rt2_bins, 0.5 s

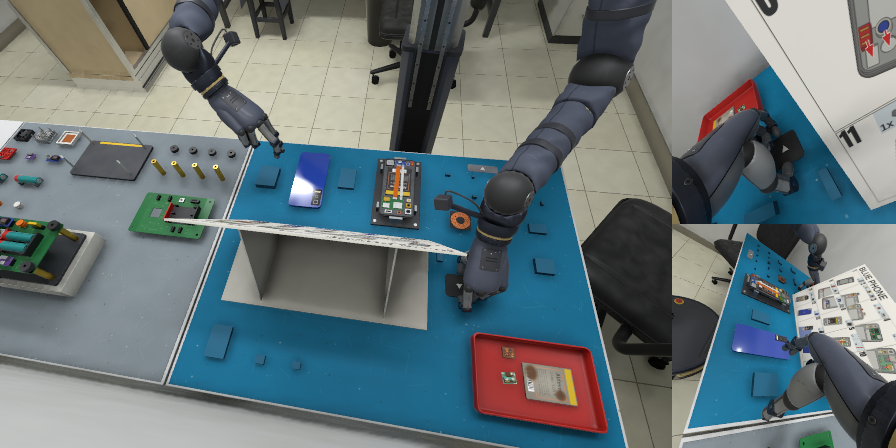R 353 -332 113, 0 1 -100, 29 96 1, 94, tips 15 -8 124, 24 101 126, 6 102 125, -10 40 66, -21 39 60. L 538 159 -2, 0 -8 -100, -99 -12 1, 27, tips 16 -17 107, 16 -76 108, 6 -44 74, -10 -41 66, -22 -39 59. Base. Camera 803 6 649, -46 -18 -87, -27 96 -5

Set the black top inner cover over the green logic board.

0 128 128 128 128 128 128 4 128 128 128 128 128 128 128 128 128 128 128 128 128 128 128 128 128 128 128 128 128 224 128 127 127 128 130 127 128 128 126 128 128 126 129 128 126 128 128 128
